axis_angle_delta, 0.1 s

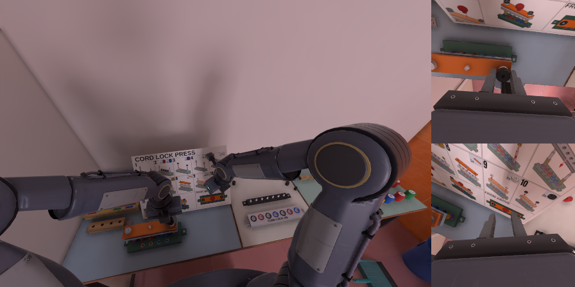R 443 -77 160, 33 19 -93, 50 -87 0, 32. L 350 107 131, 0 0 -100, 1 -100 0, 29. Base. Camera 56 -15 735, 76 -14 -64, -18 -98 0

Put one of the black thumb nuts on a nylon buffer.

right position: 0.0 0.0 0.0; rotation: -0.81 -0.30 -0.51 0.1
left position: 0.0 0.0 -0.2; rotation: 0.00 0.00 -1.00 27.5; gripper: 0.0
